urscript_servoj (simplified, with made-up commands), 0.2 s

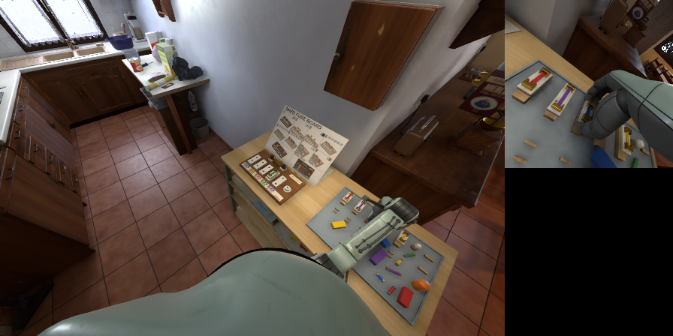R joints 41 28 82 6 -73 -8, 619 -414 863, 0 0 -100, 85 -53 0, 52, tips 19 21 148, 31 92 150, 9 92 149, -13 48 74. Torso joints 637. Base. Camera 104 24 1614, 62 21 -76, 32 -95 0
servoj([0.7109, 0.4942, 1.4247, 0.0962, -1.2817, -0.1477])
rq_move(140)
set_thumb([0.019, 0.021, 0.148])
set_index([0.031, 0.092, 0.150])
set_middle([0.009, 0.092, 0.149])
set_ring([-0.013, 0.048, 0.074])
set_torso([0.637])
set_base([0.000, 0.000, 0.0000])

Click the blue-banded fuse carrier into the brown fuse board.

servoj([0.7110, 0.4947, 1.4253, 0.0963, -1.2830, -0.1477])
rq_move(173)
set_thumb([0.022, 0.052, 0.141])
set_index([0.030, 0.075, 0.147])
set_middle([0.008, 0.077, 0.145])
set_ring([-0.013, 0.049, 0.071])
